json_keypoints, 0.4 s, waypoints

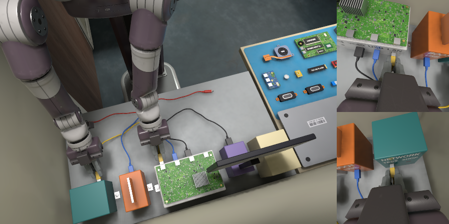R 551 -277 60, 62 1 -78, 1 -100 0, 13. L 553 -61 60, 63 -1 -77, -2 -100 -1, 13. Base. Camera 684 -57 813, -34 8 -94, 27 96 -1
{"right": {"points": [476.0, -277.7, 153.4, 550.8, -260.2, 59.8, 551.1, -293.0, 59.6]}, "left": {"points": [476.7, -59.9, 152.5, 552.5, -77.3, 59.7, 553.2, -44.5, 59.9]}, "base": [0.0, 0.0, 0.000]}

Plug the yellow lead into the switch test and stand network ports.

{"right": {"points": [499.1, -277.6, 154.2, 574.3, -266.5, 60.8, 574.5, -286.5, 60.7]}, "left": {"points": [499.7, -60.1, 153.7, 575.9, -71.1, 61.1, 576.4, -51.1, 61.2]}, "base": [-0.8, 0.0, -0.001]}
